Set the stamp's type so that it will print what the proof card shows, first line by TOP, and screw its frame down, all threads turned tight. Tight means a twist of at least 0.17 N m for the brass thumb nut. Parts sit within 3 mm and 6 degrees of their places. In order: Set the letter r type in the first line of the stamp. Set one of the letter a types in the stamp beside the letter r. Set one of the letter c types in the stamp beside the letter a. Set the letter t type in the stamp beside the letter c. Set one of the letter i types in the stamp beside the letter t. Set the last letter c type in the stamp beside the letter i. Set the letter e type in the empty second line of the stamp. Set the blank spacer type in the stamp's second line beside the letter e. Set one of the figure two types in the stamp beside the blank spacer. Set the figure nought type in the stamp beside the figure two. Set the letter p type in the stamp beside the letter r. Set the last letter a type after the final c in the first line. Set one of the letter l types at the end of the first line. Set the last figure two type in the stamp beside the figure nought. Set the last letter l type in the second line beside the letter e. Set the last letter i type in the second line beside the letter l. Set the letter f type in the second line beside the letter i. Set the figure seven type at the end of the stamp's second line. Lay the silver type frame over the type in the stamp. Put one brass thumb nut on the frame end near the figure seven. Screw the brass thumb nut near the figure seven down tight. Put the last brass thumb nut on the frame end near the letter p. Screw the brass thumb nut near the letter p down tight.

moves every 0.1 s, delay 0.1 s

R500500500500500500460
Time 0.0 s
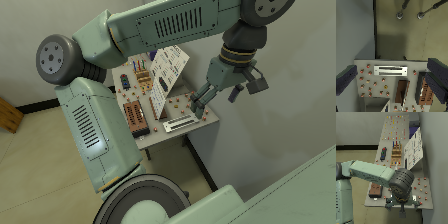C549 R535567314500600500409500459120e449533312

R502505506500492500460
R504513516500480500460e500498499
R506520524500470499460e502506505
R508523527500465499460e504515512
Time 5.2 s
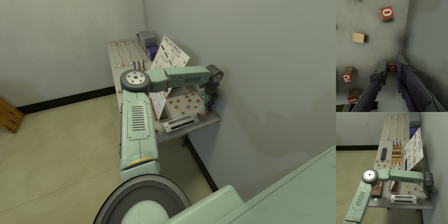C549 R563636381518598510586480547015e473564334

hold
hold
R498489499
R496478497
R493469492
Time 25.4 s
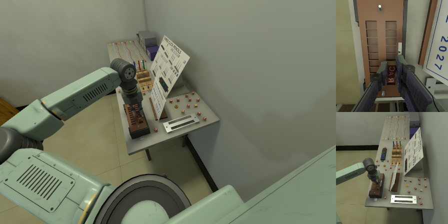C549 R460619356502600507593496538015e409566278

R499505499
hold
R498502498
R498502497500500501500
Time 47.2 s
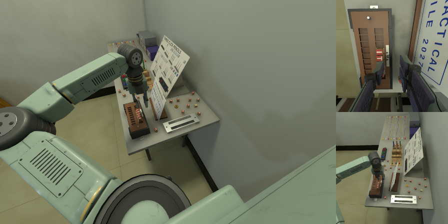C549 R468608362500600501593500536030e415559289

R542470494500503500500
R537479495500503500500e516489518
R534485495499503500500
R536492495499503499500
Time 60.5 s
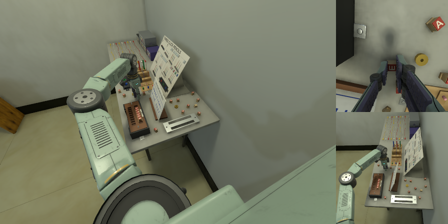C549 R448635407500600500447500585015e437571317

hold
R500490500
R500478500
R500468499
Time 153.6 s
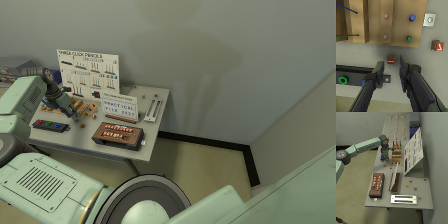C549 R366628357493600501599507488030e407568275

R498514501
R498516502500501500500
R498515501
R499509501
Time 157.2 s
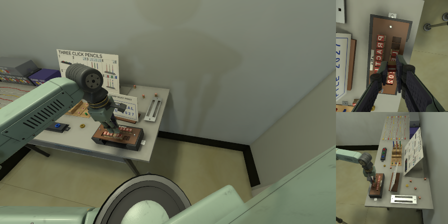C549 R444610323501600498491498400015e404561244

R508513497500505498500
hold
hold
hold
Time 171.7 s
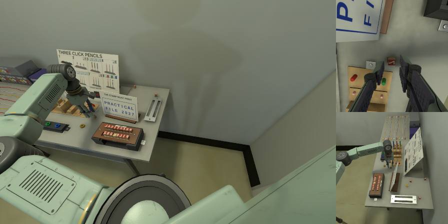C549 R390628363500600500496500400030e407572275

R500518501
R499515501
R499508500
R500503500
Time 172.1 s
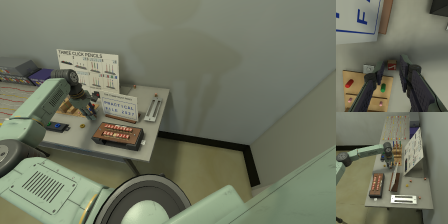C549 R390634363500600500496500400030e407575274

hold
hold
R500500500500500500470
hold
hold
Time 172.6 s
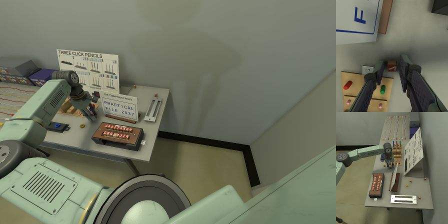C549 R390635363500600501496500400030e407575274

hold
hold
hold
hold
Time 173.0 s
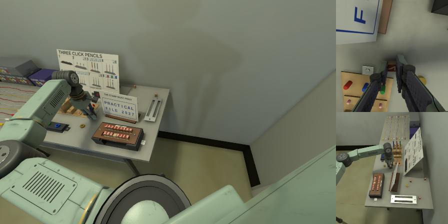C549 R390635363500600501496500400015e407575274

hold
hold
hold
R500489500
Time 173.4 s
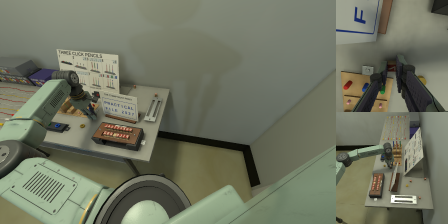C549 R390635363500600501496500400015e407575274

R500477499500499500500
R502470497500493500500
R505470494500485499500
R510477489500474499500
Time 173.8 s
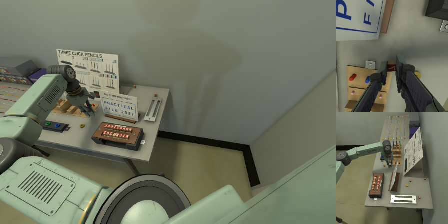C549 R390627363500600501500501400015e407571274

R513485485500465500500
R514492483500461500500
R515493483500459500500e496498482
R515493483500458499500e497496482
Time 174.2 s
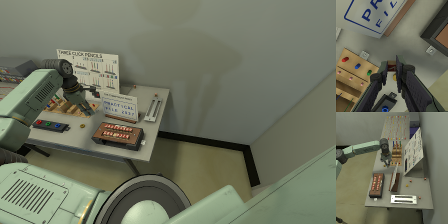C549 R395620357499600501545501411015e405566267

R514494483500459499500e498493483
R514494483500459499500e498494482
R514493484501459500500e499492483
R515493483501458500500e500490483
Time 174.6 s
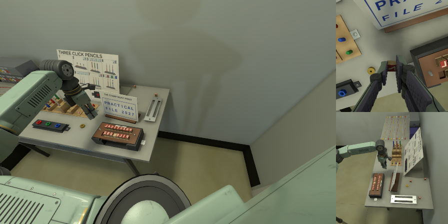C549 R401617350499600501588502452015e404565259

R515494482500458499500
R514493483500459499500
R514493484501459499500
R515493483501459499500
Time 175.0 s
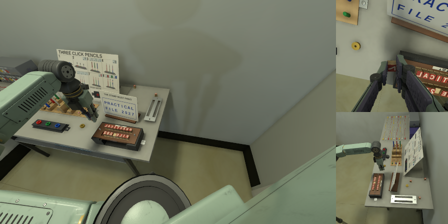C549 R408614342498600501599502512015e404560252

R515493483501459499500
R514494483500459499500
R514495483500459499500
R514497483501458499500
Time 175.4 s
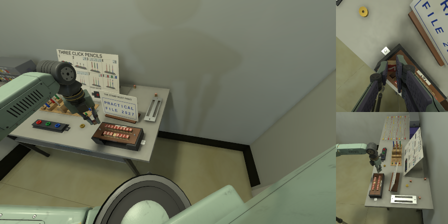C549 R415611334498600502570500572015e406552243

R514500484501461500500e503492485
R511508487501469500500e502496489
R508514491500477499500
R504510495500488499500
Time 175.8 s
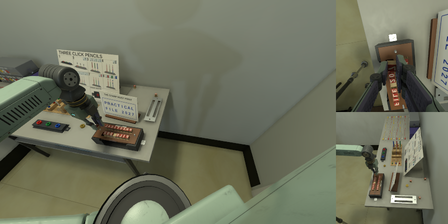C549 R420612329497600502529499596015e407550238

R501503499
hold
R500500500500500500500
hold
R500501500
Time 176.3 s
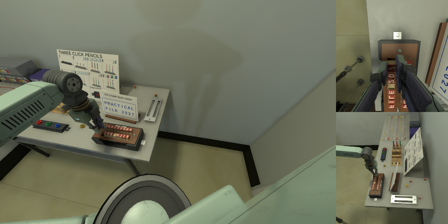C549 R421614327497600502519499598015e407550237

R500506500501499502500
R501511500503499503500
R501513499
R500511499
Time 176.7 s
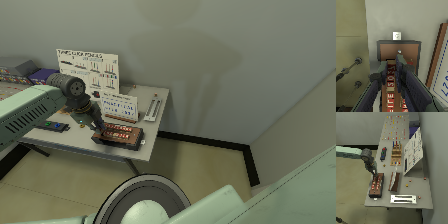C549 R421618327495600504518497598015e407551236

R501508500
R501505499
R501503498
R501501497
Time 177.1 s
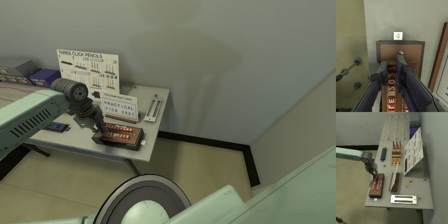C549 R421621327495600505518496598015e407552236

R502501498
R502501499
R501502500499500499500
R500502501497500498500
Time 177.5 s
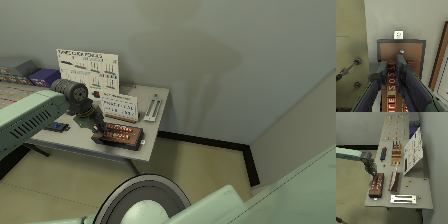C549 R422621326495600505518496598015e407552235

R499503502496500497500
R498503502497500496500
R499502501498500497500
hold
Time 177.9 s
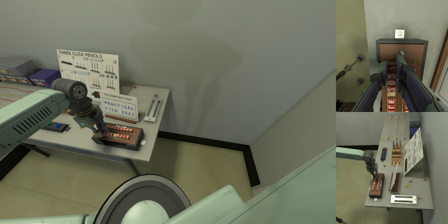C549 R421622327500600500518500598015e406553238

hold
R499500500500500500510
R499500500500500500509
hold
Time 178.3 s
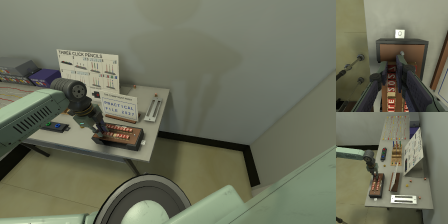C549 R421622327500600499518501598018e406554239

hold
R500494500
R501485501
R507476508500502500540
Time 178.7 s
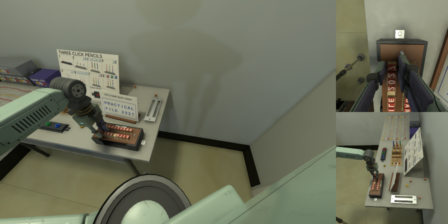C549 R421620327500600499518501598024e406553239

R516471519500504500540
R525468528500508500540
R531466534500513500540
R533465537500520500540
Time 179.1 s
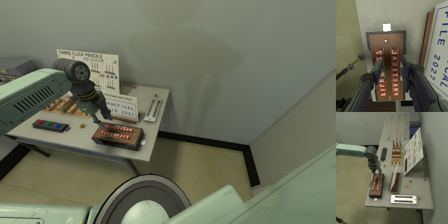C549 R431606338500600499529501596046e408546251

R532472536500527500534
R529479532500532500500
R525485528500534500500
R523490526501534499500
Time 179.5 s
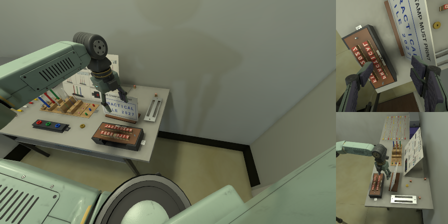C549 R442596350499600499563501578077e411544265

R526492529501537499500
R526494530500536500500
R524497528500531500500
R524502527501528500500
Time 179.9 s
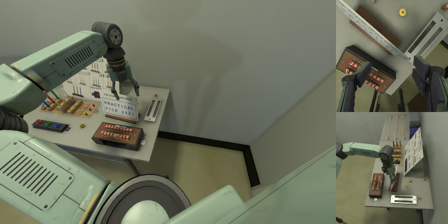C549 R453593362500600499593500536080e415546280

R527508530501527500500
R528515530501524500500
R523520524500516500500
R520528519501511500500
